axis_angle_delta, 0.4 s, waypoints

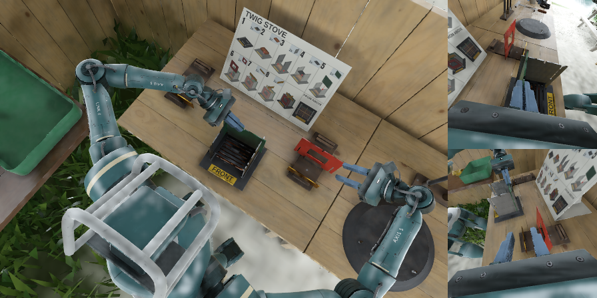R 552 -185 225, -17 80 -57, 98 21 0, 34. L 436 147 161, 25 -79 -57, -95 -30 0, 3. Base. Camera 131 -109 1122, 21 23 -95, 75 -66 1

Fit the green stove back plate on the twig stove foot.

right position: 0.0 0.0 0.0
left position: 0.0 0.0 -0.8; rotation: -0.99 -0.14 0.04 0.3; gripper: 0.0
base: 0.0 0.0 0.0
